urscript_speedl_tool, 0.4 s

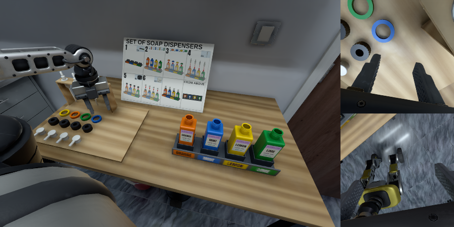R 331 24 5, 0 100 0, 80 0 -60, 110. L -281 382 453, 0 100 -1, 92 0 40, 51. Base. Head 37 42. Camera 468, 0 67 74, 100 0 0

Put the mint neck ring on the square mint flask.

speedl(in_tool([0.000, 0.000, 0.000, 0.00, 0.00, 0.00]), a=5) # right
rq_move(0) # right
speedl(in_tool([0.066, -0.075, 0.082, -0.02, 0.01, -0.10]), a=5) # left
rq_move(138) # left
set_base([0.000, 0.000, 0.000])
set_head([0.00, 0.00])
